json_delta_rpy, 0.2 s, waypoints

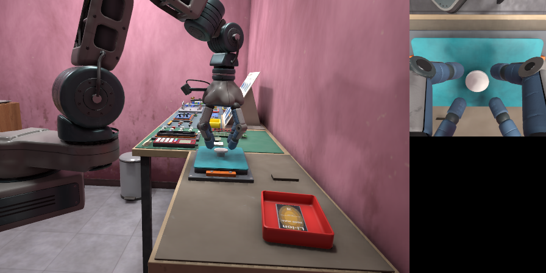R 491 -167 70, 0 0 -100, 100 3 0, 57, tips 0 -39 157, 37 0 157, 0 37 157, -38 0 157. Base. Camera -26 -689 240, 64 73 -21, 76 -65 3

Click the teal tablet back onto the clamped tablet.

{"arm": {"position": {"x": -6.0, "y": 5.3, "z": 36.4}, "rotation": {"roll": 0.0, "pitch": 0.1, "yaw": 0.0}, "grip": 0.40, "thumb": {"thumb_x": 0.0, "thumb_y": -2.3, "thumb_z": 0.7}, "index": {"index_x": 4.2, "index_y": 0.0, "index_z": 0.4}, "middle": {"middle_x": 0.0, "middle_y": 4.4, "middle_z": 0.4}, "ring": {"ring_x": -3.9, "ring_y": 0.0, "ring_z": 0.8}}}
